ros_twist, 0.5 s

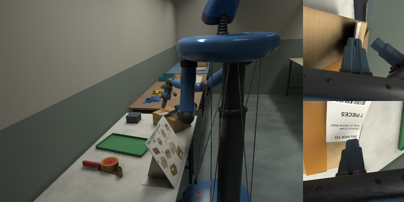R 458 305 185, -17 38 -91, -65 64 40, 0. L 370 268 155, 70 59 -40, 38 17 91, 0. Base. Camera -1360 823 850, 93 -21 -30, -24 -97 -7

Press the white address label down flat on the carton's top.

right_twist: {linear: {x: 0.000, y: -0.001, z: -0.085}, angular: {x: 0.00, y: 0.00, z: 0.00}}
right_gripper: {position: 0.000}
left_twist: {linear: {x: -0.001, y: 0.000, z: -0.015}, angular: {x: -0.07, y: 0.15, z: 0.00}}
left_gripper: {position: 0.000}
cmd_vel: {linear: {x: 0.000, y: 0.000}, angular: {z: 0.000}}
